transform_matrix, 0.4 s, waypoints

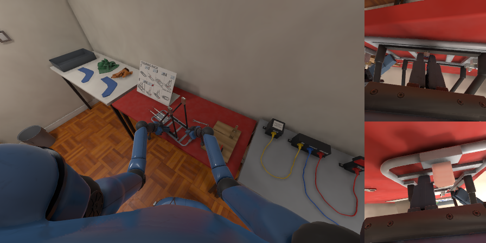R 615 59 24, 38 59 -71, -84 55 0, 0. L 611 209 38, 48 -58 -66, 76 64 -1, 9. Base. Camera 102 12 805, 61 10 -78, 17 -99 0
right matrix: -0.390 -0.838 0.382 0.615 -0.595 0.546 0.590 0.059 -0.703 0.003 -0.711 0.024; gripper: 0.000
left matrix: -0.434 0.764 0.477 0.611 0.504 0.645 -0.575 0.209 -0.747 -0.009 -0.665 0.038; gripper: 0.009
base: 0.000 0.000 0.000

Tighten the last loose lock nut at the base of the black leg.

right matrix: -0.395 -0.837 0.378 0.615 -0.599 0.547 0.585 0.059 -0.696 0.005 -0.718 0.017
left matrix: -0.361 0.842 0.401 0.611 0.560 0.540 -0.628 0.209 -0.745 -0.002 -0.667 0.037; gripper: 0.024
